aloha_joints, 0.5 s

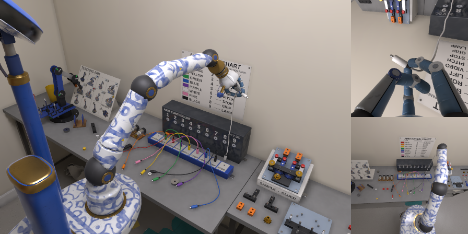R joints 10 33 -4 56 -18 52 -66, 719 -215 1255, 54 -41 -73, 53 85 -8, 14, tips 0 29 102, 8 1 143, -9 1 143. Torso joints 575. Base. Camera -372 -681 1841, 67 52 -53, 62 -79 1
[0.178, 0.571, -0.064, 0.985, -0.316, 0.915, -1.159, 0.10, 0.000, 0.029, 0.102, 0.008, 0.001, 0.143, -0.009, 0.001, 0.143, 0.575, 0.000, 0.000, 0.000]

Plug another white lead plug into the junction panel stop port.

[0.198, 0.510, -0.026, 0.808, -0.340, 1.002, -1.378, 0.09, 0.000, 0.029, 0.103, -0.008, 0.000, 0.134, 0.007, 0.001, 0.135, 0.575, 0.000, 0.000, 0.000]
